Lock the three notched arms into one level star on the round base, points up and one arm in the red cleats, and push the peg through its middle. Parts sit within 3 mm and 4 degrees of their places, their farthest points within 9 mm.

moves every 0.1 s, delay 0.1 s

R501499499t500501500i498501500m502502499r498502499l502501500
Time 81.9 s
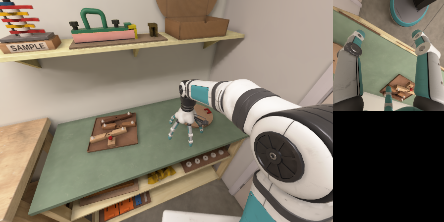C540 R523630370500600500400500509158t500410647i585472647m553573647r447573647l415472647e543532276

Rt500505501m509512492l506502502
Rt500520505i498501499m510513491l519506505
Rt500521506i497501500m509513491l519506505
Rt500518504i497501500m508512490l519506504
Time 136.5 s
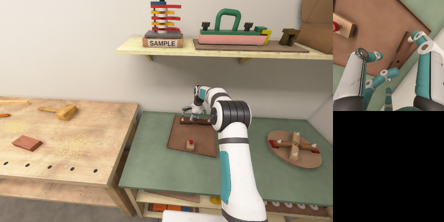C540 R552667433499599512559490580155t500462646i582473646m574601622r445576645l514505621e549569330

hold
hold
hold
R502502509501502500500
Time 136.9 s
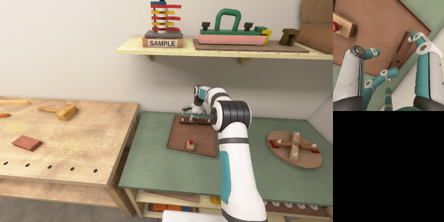C540 R552667433499599512559490580158t500455647i582473647m574601622r445576644l514505621e549569330

R502505519501503500500
R503508526501504500500
R503509529502505500500
R503511528502504501500
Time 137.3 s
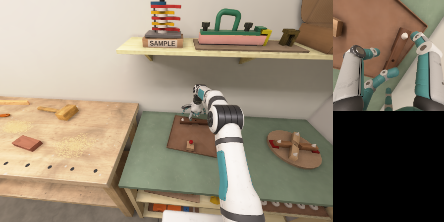C540 R553671444500599514564489576158t500455647i582473647m574601622r445576644l514505621e549581337

R503513523502503501500
R503515515501503500500
R502515509501502500500
R501513504
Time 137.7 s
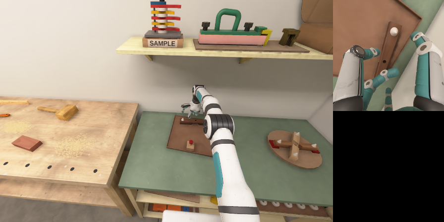C540 R554678452500599515567489574158t500455647i582473647m574601622r445576644l514505621e550596342

R501510500
R501506498
hold
hold
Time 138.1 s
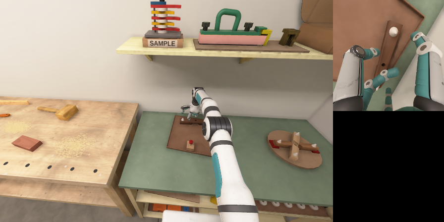C540 R554681453500599515567488574158t500455647i582473647m574601622r445576644l514505621e550598343

R501498499
hold
hold
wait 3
R501510498
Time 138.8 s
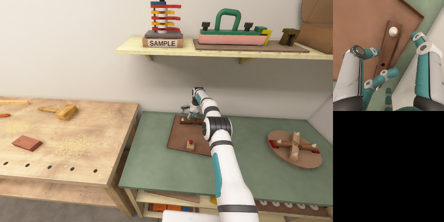C540 R554681453500599516567488574158t500455647i582473647m574601622r445576644l514505621e550598343

R501521497
R501525498500500499500
R501522498
R500518498
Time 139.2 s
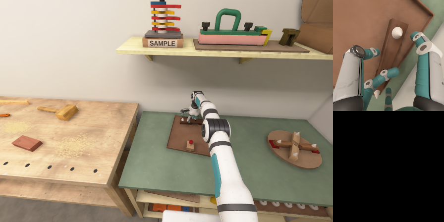C540 R554691453501599515567488574158t500455647i582473647m574601622r445576644l514505621e550603344

R501515497
R501511497
R501509496
Rr500500501
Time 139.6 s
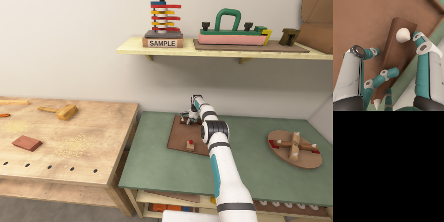C540 R554696452501599516567488574158t500455647i582474647m574601622r445577644l514505621e550605344

Rr500498502
Ri499499500r500496502
Rr500495502
Rr500496501
